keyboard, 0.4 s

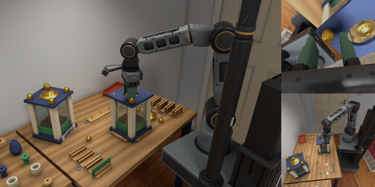R -34 479 894, -1 100 -1, -29 0 96, 40. Base. Camera 1516, 1 48 88, 100 -2 0

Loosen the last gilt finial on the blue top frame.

> d2 f2 e1
